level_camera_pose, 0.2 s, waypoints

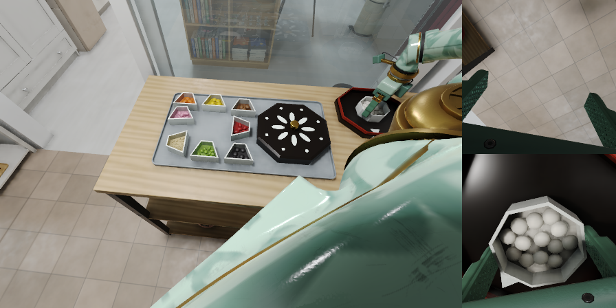R 502 512 513, 0 100 -1, 77 1 64, 92. L -458 429 -123, 0 100 0, -76 0 -65, 110. Base. Camera 550, 0 85 53, 100 0 0
R625628378500600499577501564092 L385607219500600500424500435110 B500500500

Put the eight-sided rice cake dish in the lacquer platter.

R625628378500600499577501564106
